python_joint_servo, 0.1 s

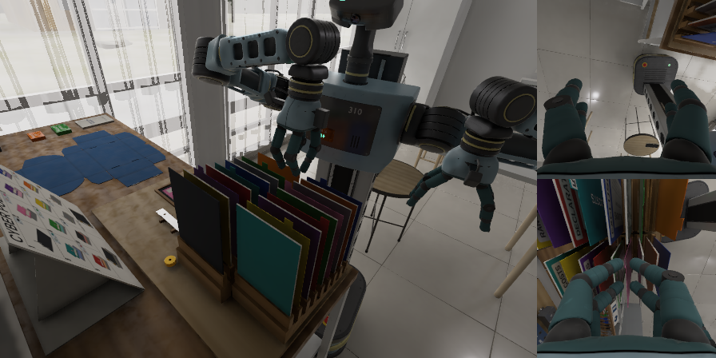R joints 115 14 -82 89 -70 103 91, 412 8 299, 8 -1 -100, -98 20 -8, 7, tips 19 -12 131, 19 12 131, -19 12 131, -19 -12 131. L joints 128 91 -94 141 -63 111 -35, 273 300 233, 0 0 -100, 0 -100 0, 112, tips 19 66 131, 19 -66 131, -19 -66 131, -19 66 131. Torso joints 631. Base. Camera 854 209 576, -72 -42 -55, -53 85 5
right.servo_j([2.010, 0.247, -1.438, 1.561, -1.220, 1.795, 1.581])
right.gripper.move(0.007)
right.move_thumb(0.019, -0.012, 0.131)
right.move_index(0.019, 0.012, 0.131)
right.move_middle(-0.019, 0.012, 0.131)
right.move_ring(-0.019, -0.012, 0.131)
left.servo_j([2.237, 1.590, -1.645, 2.455, -1.100, 1.945, -0.615])
left.gripper.move(0.112)
left.move_thumb(0.019, 0.066, 0.131)
left.move_index(0.019, -0.066, 0.131)
left.move_middle(-0.019, -0.066, 0.131)
left.move_ring(-0.019, 0.066, 0.131)
torso.move(0.631)
base.move(0.000, 0.000, 0.000)

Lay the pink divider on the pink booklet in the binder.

right.servo_j([1.976, 0.131, -1.480, 1.489, -1.282, 1.733, 1.573])
right.gripper.move(0.008)
left.servo_j([2.237, 1.588, -1.644, 2.455, -1.098, 1.942, -0.613])
